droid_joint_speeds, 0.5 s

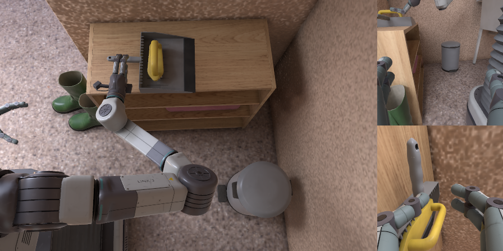R joints 16 69 -48 118 -46 -52 112, 602 -342 725, 95 -10 -28, 28 -4 96, 30, tips 0 -24 145, 12 23 147, -12 23 147. L joints 11 18 -8 92 103 -90 -11, 432 90 589, -15 -99 -7, -99 15 -8, 126, tips 0 75 145, 12 -74 147, -12 -74 147. Torso joints 123. Camera 88 -535 1676, 27 -3 -96, -4 -100 2

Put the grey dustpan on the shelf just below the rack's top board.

[0.00, -0.08, -0.08, -0.21, -0.26, 0.07, 0.17, 0.76, 0.000, 0.000, 0.000, 0.000, 0.000, 0.000, 0.000, 0.000, 0.000, 0.00, 0.00, 0.00, 0.01, 0.00, 0.00, 0.00, 0.00, 0.000, 0.000, 0.000, 0.000, 0.000, 0.000, 0.000, 0.000, 0.000, -0.001]
